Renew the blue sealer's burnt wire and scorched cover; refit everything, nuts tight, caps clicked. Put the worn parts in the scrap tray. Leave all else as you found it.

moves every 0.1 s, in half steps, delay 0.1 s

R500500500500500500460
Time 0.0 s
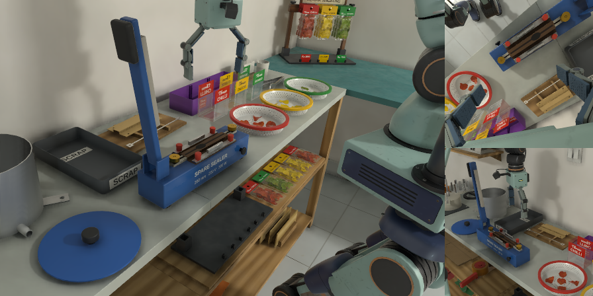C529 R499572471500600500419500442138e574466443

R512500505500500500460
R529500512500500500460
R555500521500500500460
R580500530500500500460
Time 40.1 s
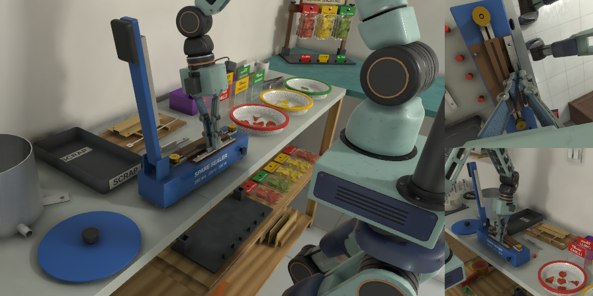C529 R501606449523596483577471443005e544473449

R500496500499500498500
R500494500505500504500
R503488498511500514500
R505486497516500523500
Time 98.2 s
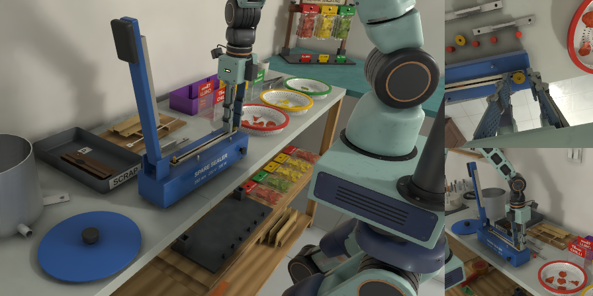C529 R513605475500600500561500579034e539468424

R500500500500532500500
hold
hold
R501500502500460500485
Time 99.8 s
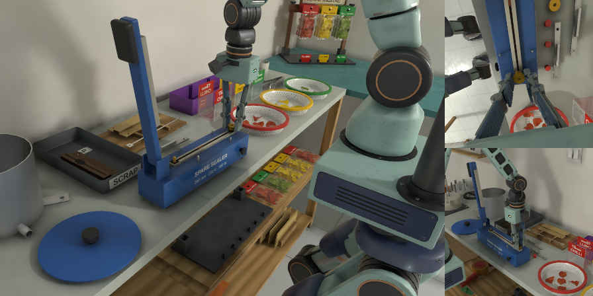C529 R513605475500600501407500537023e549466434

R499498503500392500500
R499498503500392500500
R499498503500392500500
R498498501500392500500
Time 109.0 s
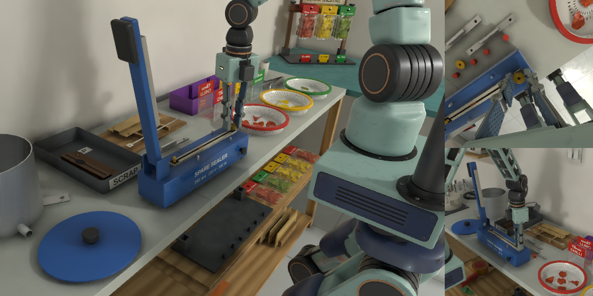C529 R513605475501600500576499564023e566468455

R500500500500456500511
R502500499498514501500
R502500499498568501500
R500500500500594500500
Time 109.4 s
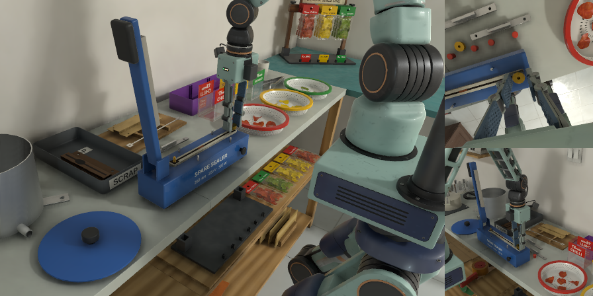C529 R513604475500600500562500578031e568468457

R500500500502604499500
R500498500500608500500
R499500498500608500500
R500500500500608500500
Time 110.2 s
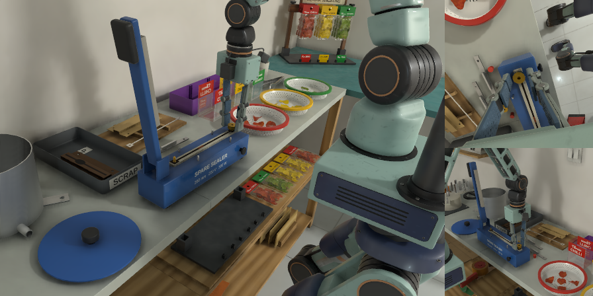C529 R513605475500600500571500429034e560466447

R500500500500606500500
R500500500500606500500
R500500500500608500500
R500500500499608498500
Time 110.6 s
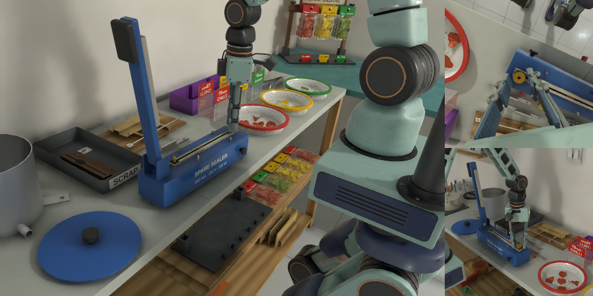C529 R513604475500600500498500400034e557465443

R500500500499608498500
R500500500500608500500
R500500500500606500500
R500500500500608500500
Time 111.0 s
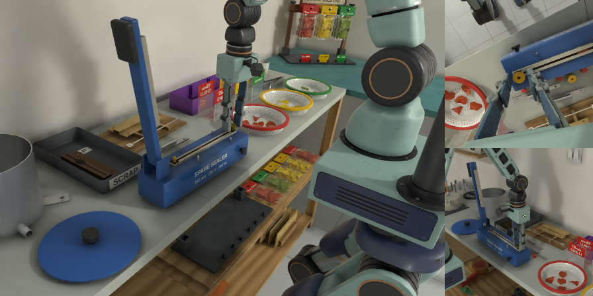C529 R513604475500600500425500434034e553465440

R500500500500608500500
R500500500500608500500
R500500500500608500500
R500500500500606500500
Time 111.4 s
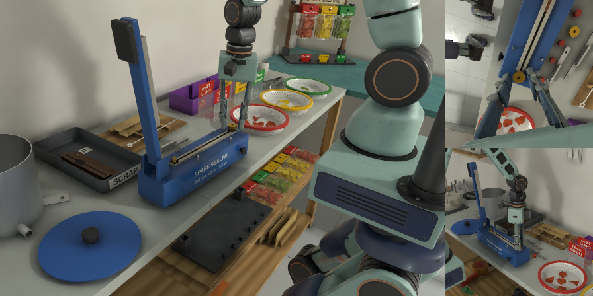C529 R513604475500600500400500499034e550465436

R500500500500606500500
R500500500500606500500
R500500500500608500500
R500500500500608500500
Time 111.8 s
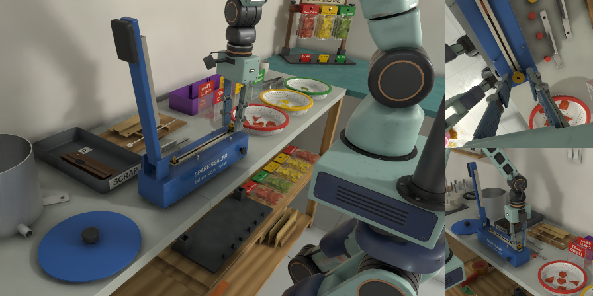C529 R513604475500600500439500579034e547466432

R500500500499606498500
R499500498499608498500
R500500500502606499500
R502500499502606499500
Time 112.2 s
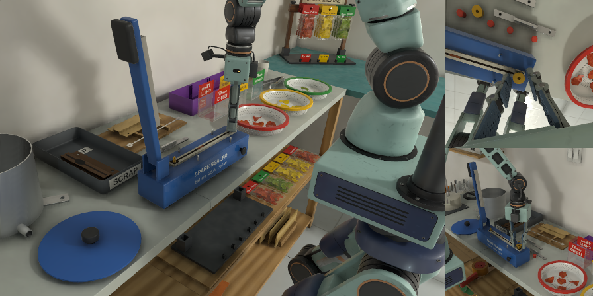C529 R513604475500600500516500599034e542467427

R500500500500604500500
R498500501500584500500
R500502500500560500500
R500500500500532500500e484508486
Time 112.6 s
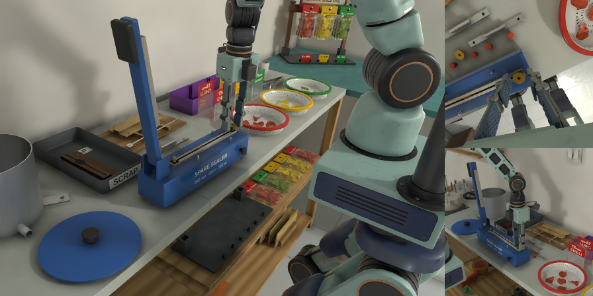C529 R513604475500600500576500566034e537469422

R500500500500510500500
hold
hold
R500500500500460500485
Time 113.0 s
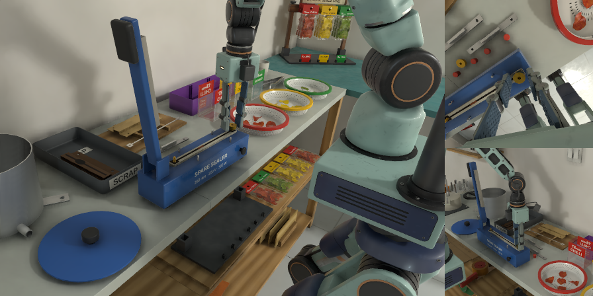C529 R513604475500600500581500558034e535470420

R500500500500420500500
R501500502500402500500
R500500500500396500500
R500500500500392500500
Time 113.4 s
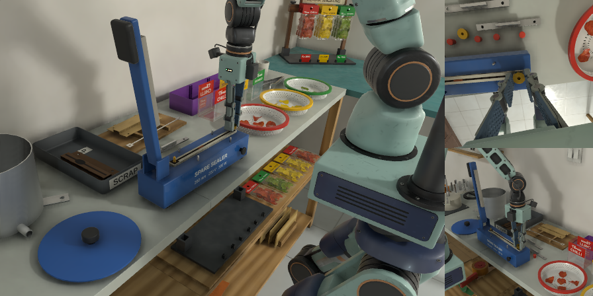C529 R513604475500600500536500593023e539469423

R500500500500390500500
R500500500500392500500
R500500500500392500500
R501500502500392500500
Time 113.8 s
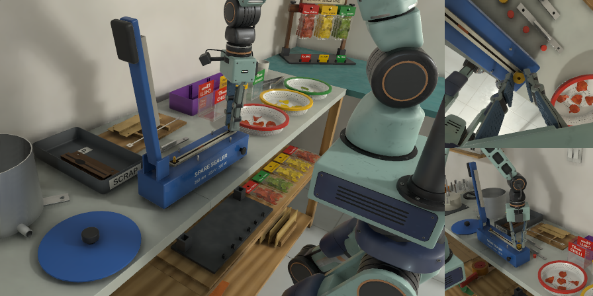C529 R513604475501600500455500589023e543467428

R501500502500392500500
R501500502500390500500
R501500502500392500500
R499500503500392500500
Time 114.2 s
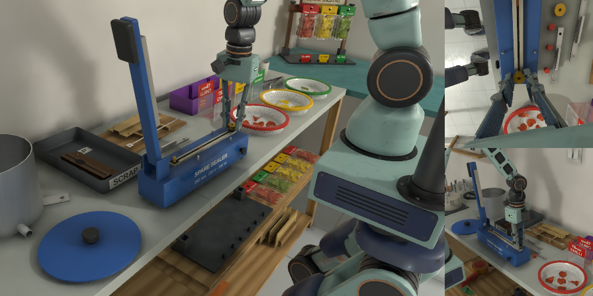C529 R513604475500600500404500528023e548466433

R499500503500390500500
R499500503500392500500
R499500503500392500500
R499500503500392500500
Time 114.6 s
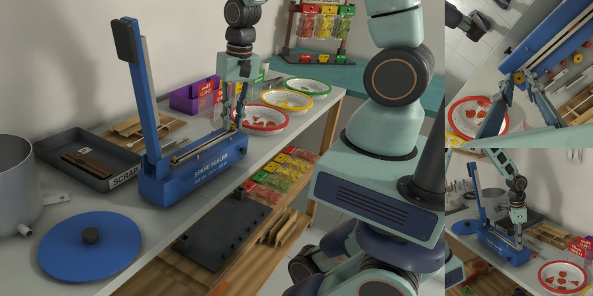C529 R513604475500600500414500448023e551465437

R498498501500392500500
R498500501500392500500
R498500501500392500500
R498500501500390500500
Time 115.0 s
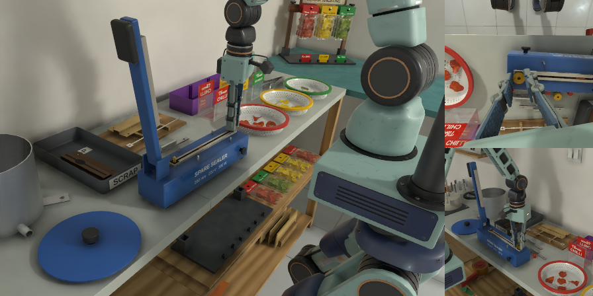C529 R513604475500600500480500402023e555465441

R498500501500390500500
R498500501500392500500
R498500501500392500500
R498500501500392500500
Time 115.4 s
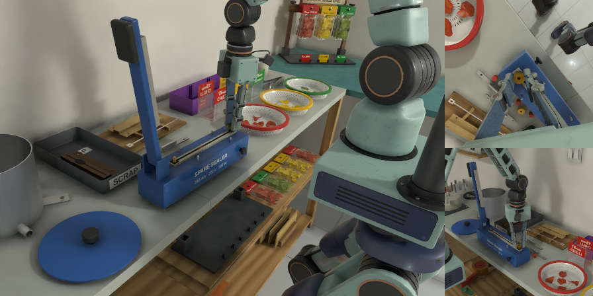C529 R513604475500600500550500414023e558465445

R500500500500392500500
R500500500500392500500
R500500500500392500500
R500500500500392500500
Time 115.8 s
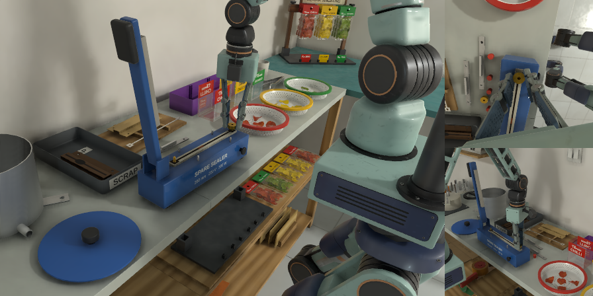C529 R513604475500600500599500488023e562466449

R500500500500390500500
R500500500500392500500
R500500500500398500500
R502500499500422500500
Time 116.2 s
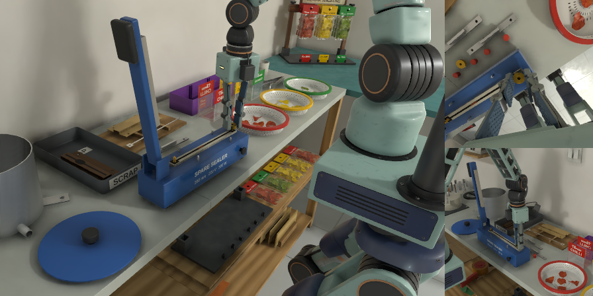C529 R513604475500600500576500565023e566467454

R502500499499450498500
R500498500499476498500
R500496500e509502506
hold
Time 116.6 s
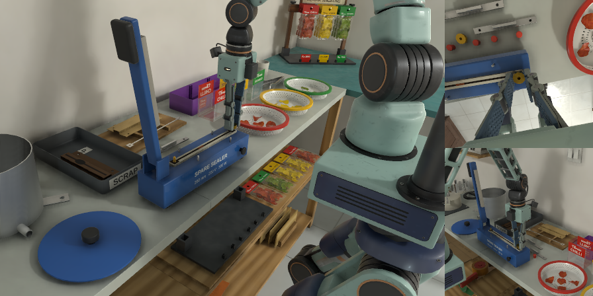C529 R513604475501600500551500586023e568468457

hold
hold
R503482501e515494498
R505468504500506500500e528490492
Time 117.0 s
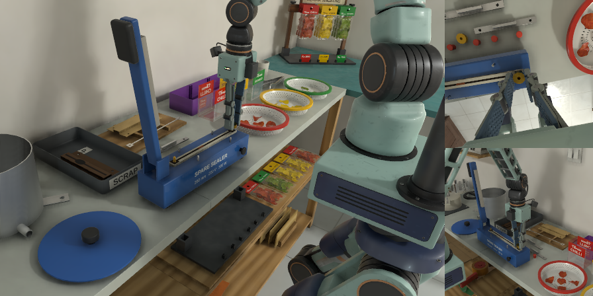C529 R513603475501600500552500586023e569468458

R511472514501534502500e521490485
R516486523500564500500
R520496525500586500500
R521504527500598500500
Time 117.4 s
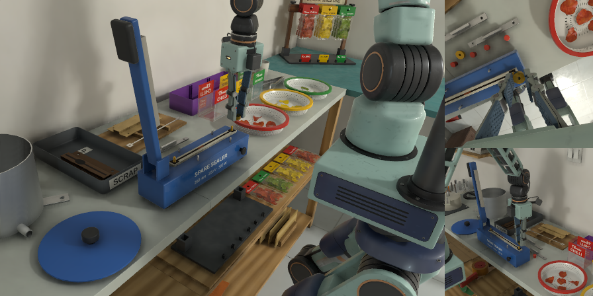C529 R515598479500600500577500564023e573466455

R520510525500602500500
R517516525502602499500
R515522521502602499500
R514528515502600499500
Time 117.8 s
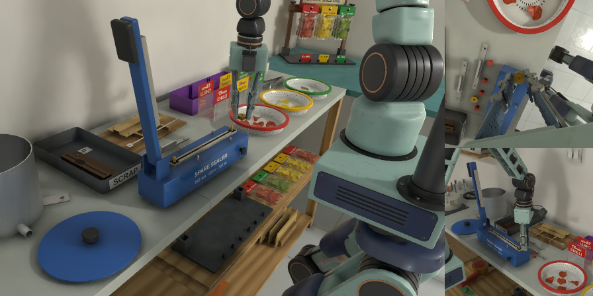C529 R520601484500600500600500492023e570466453

R510538513500582500500
R508548509500556500500
R504566507500530500500
R501578502
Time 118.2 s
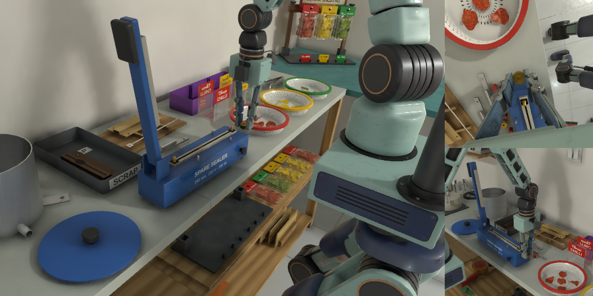C529 R522611487500600500581499442023e565469456

R500570500
R500550500
R500526500
R500512500501500502511
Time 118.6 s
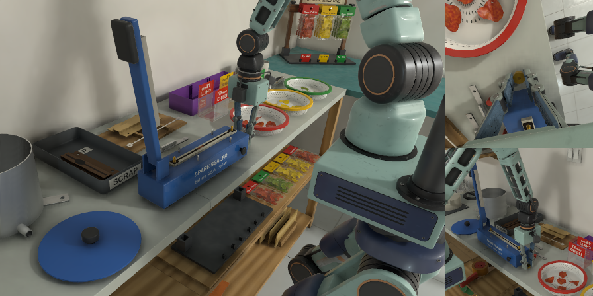C529 R522624487501600500580499440023e557476465

hold
hold
hold
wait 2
R500478500
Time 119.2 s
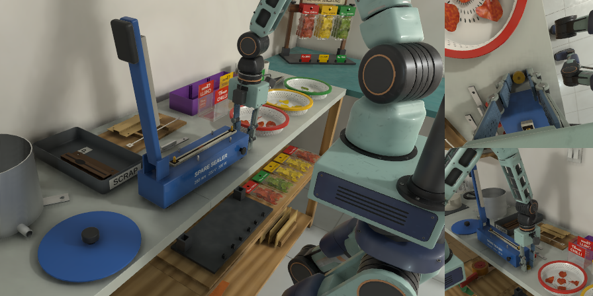C529 R522625487500600500580500440034e557477465

R500452500
R501422497
R497406495
R486406481495500503500
